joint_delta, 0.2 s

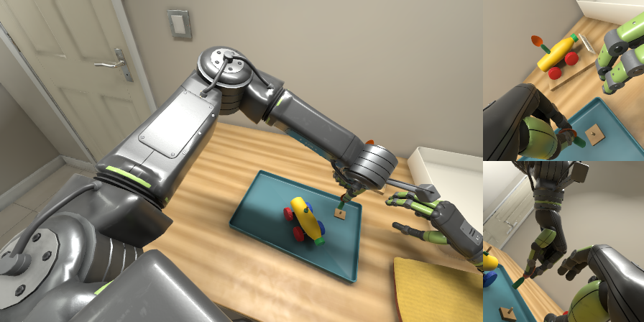R joints 38 38 -40 80 142 -52 -90, 530 -89 911, 21 80 -56, 14 55 83, 56, tips 15 11 124, 24 82 125, 7 82 125, -10 40 66, -22 39 60. L joints 105 16 -115 100 -118 70 -81, 522 23 900, -1 2 -100, -99 -11 1, 0, tips 15 -41 124, 17 -53 126, 6 -44 67, -9 -40 59, -21 -40 54. Torso joints 376. Base. Camera 89 48 1349, 57 44 -69, 61 -79 0

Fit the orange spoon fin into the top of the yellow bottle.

R500500500501499501501501t500500500m500500500r500500500l500500500 L539605505605512427365500t501490497i501510495m500500498r500499498l500499499 B500500500
